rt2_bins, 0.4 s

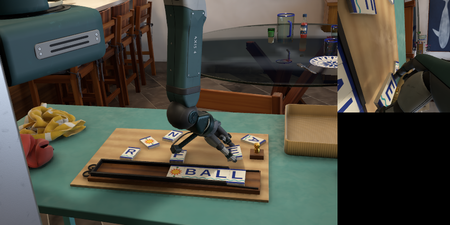R 554 -69 64, 38 -53 -76, 82 57 0, 45, tips 15 6 125, 16 87 126, 7 44 68. Base. Camera -256 -573 590, 68 62 -39, 65 -76 -7

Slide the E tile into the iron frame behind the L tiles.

0 103 67 125 127 127 94 176 128 128 128 128 128 128 128 128 128 128 128 128
